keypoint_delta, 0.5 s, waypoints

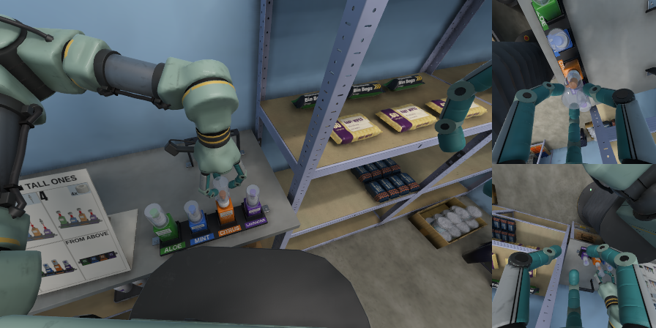R 227 131 118, 0 100 0, -100 0 -5, 45, tips 0 -31 147, 26 15 146, -26 15 146. L -61 389 272, -2 100 1, -46 -2 89, 33, tips 0 24 146, 21 -13 145, -21 -12 146. Base. Camera 1446, 0 76 65, 100 0 0

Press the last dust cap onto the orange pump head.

R500500500504500501495500500i500500500m500500500 L500540500508501487494501513t500482492i478513488m523512488
